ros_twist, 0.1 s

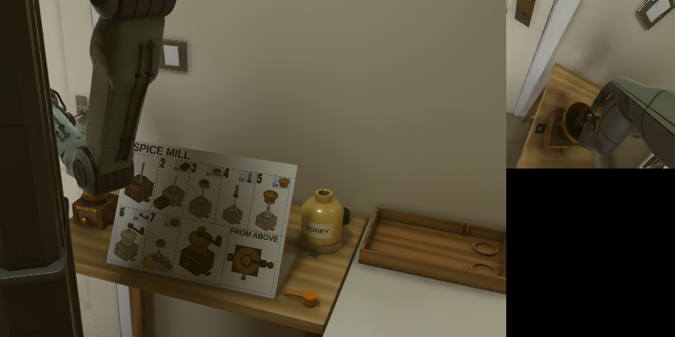R -14 526 138, 10 -7 -99, 84 53 4, 14, tips 23 32 130, 23 77 132, 8 54 76, -13 52 67. Base. Camera 25 -983 848, 22 88 -43, 97 -24 2

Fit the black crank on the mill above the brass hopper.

twist: {linear: {x: 0.051, y: 0.050, z: 0.197}, angular: {x: 0.13, y: 0.12, z: 0.25}}
gripper: {position: 0.019}
thumb: {thumb_x: -0.004, thumb_y: -0.044, thumb_z: -0.008}
index: {index_x: -0.011, index_y: 0.046, index_z: -0.010}
middle: {middle_x: 0.000, middle_y: 0.000, middle_z: 0.000}
ring: {ring_x: 0.000, ring_y: -0.010, ring_z: 0.011}
cmd_vel: {linear: {x: 0.000, y: 0.000}, angular: {z: 0.00}}
